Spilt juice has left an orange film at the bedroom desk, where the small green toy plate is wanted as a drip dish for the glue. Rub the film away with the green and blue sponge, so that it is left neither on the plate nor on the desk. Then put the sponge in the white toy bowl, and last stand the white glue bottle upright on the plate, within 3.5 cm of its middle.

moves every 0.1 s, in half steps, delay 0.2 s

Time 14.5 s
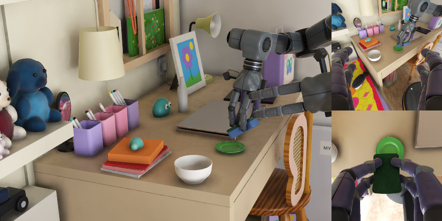C518 R558639630480598494549515586020t522480676i522519676m478531677r478468677e633592720 L569589529458536583589502545151t522588676i522412676m478412676r478588676e677634489

R523498483512500504500e455466500
R522498482509500504500e451458498
R521500484509500504500e449452494
R520500487511500502500e456478490
R519500488511500502500e469520482
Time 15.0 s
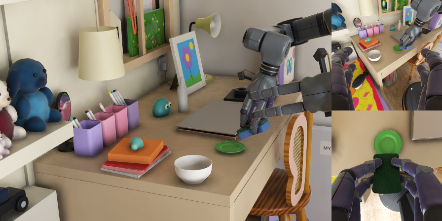C518 R566639625474596509549506587020t522480676i522519676m478531677r478468677e619582720 L569589529458536583589502545151t522588676i522412676m478412676r478588676e677633489

R518500487508502502500e482548476
R512500490506502501500
R506500494
hold
hold
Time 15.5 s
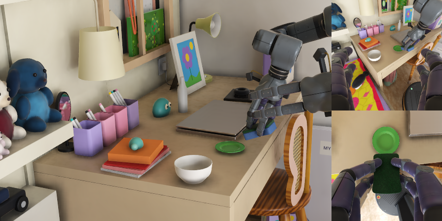C518 R570639622472595517550500587020t522480676i522519676m478531677r478468677e611586715 L569589529458536583589502545151t522588676i522412676m478412676r478588676e677633489

R484490486e483516487
R466480472500498500500e465534468
R447472453500496500500
R435468442500494500500
R430472438499488503500
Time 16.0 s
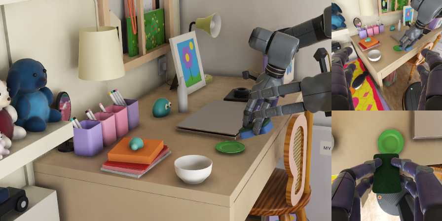C518 R565636618472595516549500587020t522480676i522519676m478531677r478468677e607590711 L569589529458536583589502545151t522588676i522412676m478412676r478588676e677634489

R429480436499482503500
R429488436499476503500e444498448
R426494436500470504500e442466468
R425498438500470504500e447456472
R425500438499470503500e457474466
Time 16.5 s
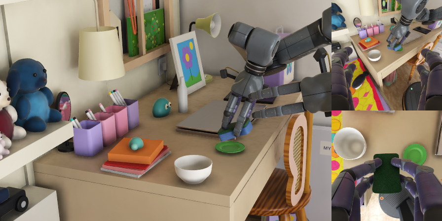C518 R547630602470594513537499593020t522480676i522519676m478531677r478468677e591601692 L569589529458536583589502545151t522588676i522412676m478412676r478588676e677634489

R427504437497472502500
R428506439498476504500
R440506450498482504500
R458506463497488502500
R476504480
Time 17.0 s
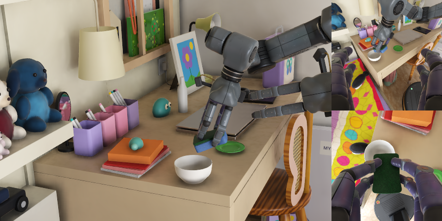C518 R525631583465594505510499599020t522480676i522519676m478531677r478468677e579596680 L569589529458536583589502545151t522588676i522412676m478412676r478588676e677634489

hold
hold
hold
hold
R491508501500500493500
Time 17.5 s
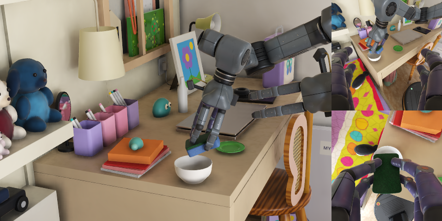C518 R520631579464593502507500600020t522480676i522519676m478531677r478468677e577596675 L569589529458536583589502545151t522588676i522412676m478412676r478588676e677634489

R481518503499500484500
R470526505498500475500
R464532504499500472500
R469540503498500478500
R479546504498500485500
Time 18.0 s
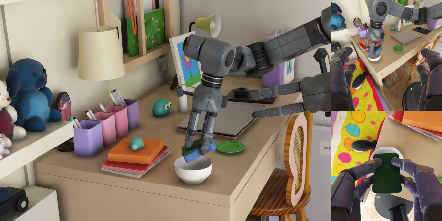C518 R516636580478598502506500600020t522480676i522519676m478531677r478468677e576597673 L569589529458536583589502545151t522588676i522412676m478412676r478588676e677634489

R489538502
R496526500499500498500
hold
R500504500
hold
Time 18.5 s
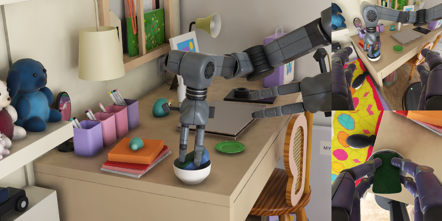C518 R512646580488599501507500600020t522480676i522519676m478531677r478468677e575599668 L569589529458536583589502545151t522588676i522412676m478412676r478588676e677634489

hold
hold
Rt500493500i500507500m500494499r500506498
Rt500485500i500515500m500503499r500497498
Rt500478500i500522500m500513498r500487498
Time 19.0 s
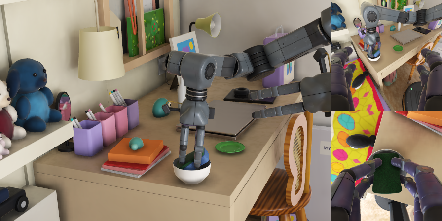C518 R512646580488599501506500600020t522480676i522520676m478531677r478468677e576599669 L569589529458536583589502545151t522588676i522412676m478412676r478588676e677634489

Rt500479500i500522500m500519498r500481498
Rm500517498r500483498
Rm500507500r500493500
hold
Rm500498501r500502501
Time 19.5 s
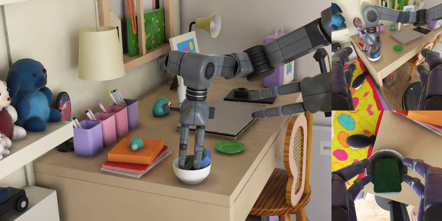C518 R512646580488599501507500600072t522454676i522545676m478547675r478453675e576599669 L569589529458536583589502545151t522588676i522412676m478412676r478588676e677634489

Rr500503501
Rm500498500r500502500
hold
Rr500501500
hold
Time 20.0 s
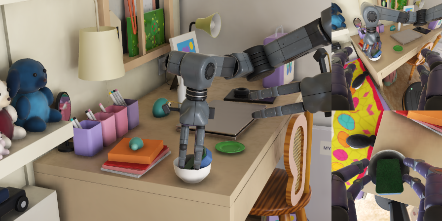C518 R512646580488599501506500600076t522452676i522547676m478549676r478451676e576599669 L569589529458536583589502545151t522588676i522412676m478412676r478588676e677634489

R500496500t500498500i500502500m500501500r500499500
R500476500
R500448500t500499500e492490495
R500422500501502502500e487482491
R502408506e481462500
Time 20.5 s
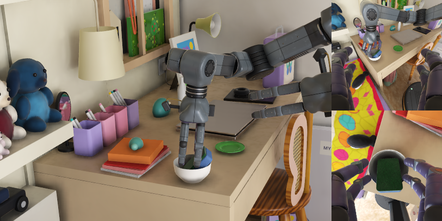C518 R512642580488599501507500600079t522451676i522549676m478549676r478451676e575598669 L569589529458536583589502545151t522588676i522412676m478412676r478588676e677634489

R503408527501502502500e484444527
R504422554502504503500e494436554
R504454581500506504500e515456573
R505480598500506504500e534474583
R507494604502504503500
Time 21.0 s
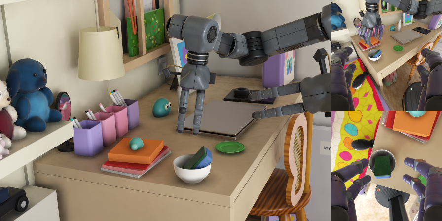C518 R512621586485599502509499600079t522451676i522549676m478549676r478451676e572587674 L569590529458536583589502545151t522588676i522412676m478412676r478588676e677634489

R507498604502504503500
R506496603502506503500
R508496602502506503500
R506496603500506504500
R507496604500506504500
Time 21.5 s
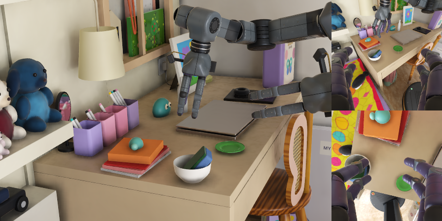C518 R514618617480598504514499599079t522451676i522549676m478549676r478451676e584579697 L569589529458536583589502545151t522588676i522412676m478412676r478588676e677634489

R507496604502506503500
R506496603502504503500
R506496603502504506500
R506496603502506506500
R508496602500506504500
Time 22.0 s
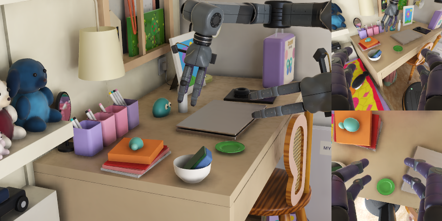C518 R516617645475597506519499598079t522451676i522549676m478549676r478451676e603563716 L569589529458536583589502545151t522588676i522412676m478412676r478588676e677634489

R506496603500506504500
R506494603502506503500
R506496603502506503500
R506496603502504506500
R509496603502504506500
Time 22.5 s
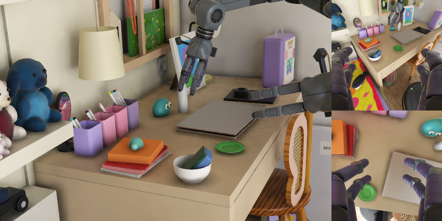C518 R517616674471595509524498597079t522451676i522549676m478549676r478451676e624540723 L569589529458536583589502545151t522588676i522412676m478412676r478588676e677634489

R509496603500506504500
R506496603500506504500
R506496603502506506500
R506496603502506506500
R506496603502504506500
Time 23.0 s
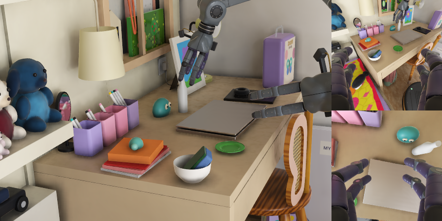C518 R519615702467594511529499596079t522451676i522549676m478549676r478451676e639528723 L569589529458536583589502545151t522588676i522412676m478412676r478588676e677634489

R506496603502504506500
R503502602502506506500
R497510596502508506500e510514505
R489522573502508506500
R486530545503506505500
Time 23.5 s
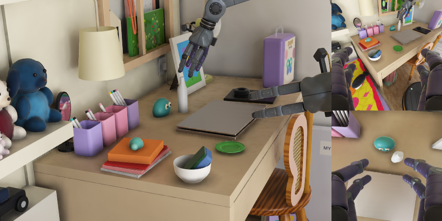C518 R520614728462592513533500594079t522451676i522549676m478549676r478451676e647526723 L569589529458536583589502545151t522588676i522412676m478412676r478588676e677634489

R490520521
hold
R501498497501500502500
hold
hold
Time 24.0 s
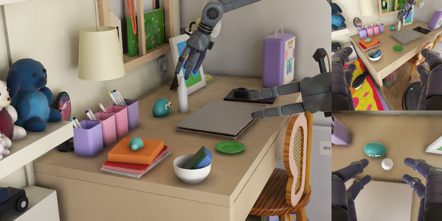C518 R517619740460590516537500593079t522451676i522549676m478549676r478451676e645529724 L569589529458536583589502545151t522588676i522412676m478412676r478588676e677634489

R490520504t500504500i500496500m500496500r500504500
R484540508t500505500i500495500m500495500r500505500
R477558512t500505500i500495500m500495500r500505500
R474564514t500505500i500495500m500495500r500505500
R474560512t500505500i500495500m500495500r500505500
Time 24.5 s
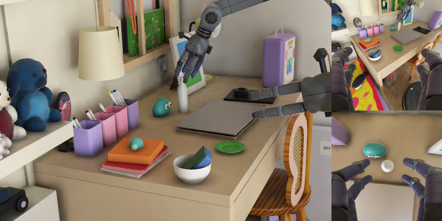C518 R516623741460590516537500593073t522454676i522546676m478546676r478453676e643531724 L569589529458536583589502545151t522588676i522412676m478412676r478588676e677634489

R480550510t500503500
R485536507t500511498i500484497m500484497r500516497
R489524505t500504499i500494499m500495499r500506499
R494512502t500498501i500503501m500503501r500498501
Rt500495501i500507501
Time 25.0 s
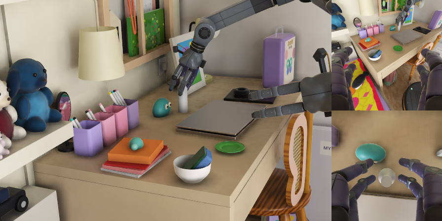C518 R509638744460590516537500593056t522462676i522537676m478537675r478463675e634538725 L569589529458536583589502545151t522588676i522412676m478412676r478588676e677634489

Rr500495501
Ri500502500
hold
hold
Rt500508500i500492500m500491500r500509500
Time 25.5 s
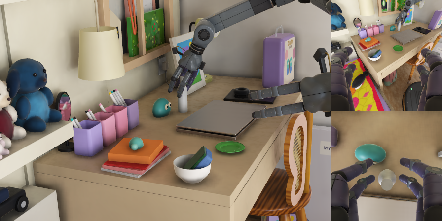C518 R509640744460590516537500593059t522461676i522539676m478540676r478461676e632539725 L569589529458536583589502545151t522588676i522412676m478412676r478588676e677634489

Rt500512500i500488500m500488500r500512500
Rt500512500i500488500m500488500r500512500
Rt500503499i500495499m500495499r500505499
Rt500510497i500485496m500484495r500516495
Rt500517493i500475490m500472489r500527489
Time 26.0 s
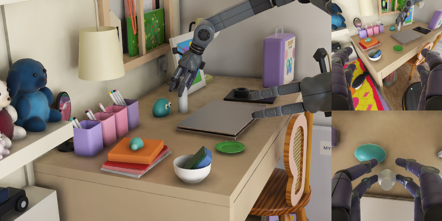C518 R509640744460590516537500593036t522473676i522528676m478529676r478471676e632539725 L569589529458536583589502545151t522588676i522412676m478412676r478588676e677634489

Rt500522492i500470487m500465485r500535485
Rt500512495i500483492m500468487r500531487
Rt500486507i500520509m500498501r500502501
Rm500497501
Rt500488505r500503501
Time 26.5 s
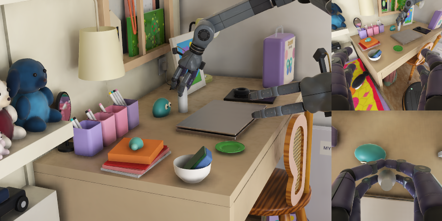C518 R508640744460590516537500593000t522490669i522504667m478527675r478473675e632539725 L569589529458536583589502545151t522588676i522412676m478412676r478588676e677634489

Rm500495500r500505500
Rm500494499r500506499
R500488500r500506499
R500464500m500493499r500507499
R501434497m500492498r500507498
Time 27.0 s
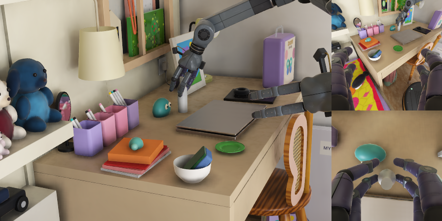C518 R509639744460590516537500593030t522475676i522525676m478528677r478472677e632539725 L569589529458536583589502545151t522588676i522412676m478412676r478588676e677634489

R505410490r500508498e529484501
R513412468m500491497r500509497e532478499
R523436438500498500500e533470496
R530466417m500490497r500509497
R534486405m500490497r500510497
